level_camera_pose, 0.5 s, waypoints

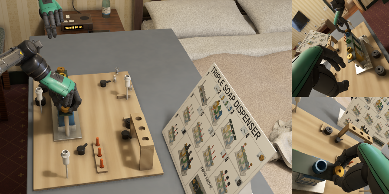R -218 772 1056, 0 100 1, 100 0 -1, 17, tips 15 31 124, 24 61 125, 7 64 125, -10 41 57, -22 41 51. L -323 698 1416, 18 95 -24, -35 30 89, 28, tips 15 -25 124, 24 -68 125, 7 -68 125, -10 -40 66, -21 -39 60. Base. Camera 902, 2 56 82, 100 -4 0
R445693514500600501600500499017t500500500i500500500m500500500r500500500l500500500 L419675604518595476465530589028t500500500i500500500m500500500r500500500l500500500 B500500500

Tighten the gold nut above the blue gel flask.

R446693514500600500552500414002t501511497i498494498m499493498r500502499l501499501
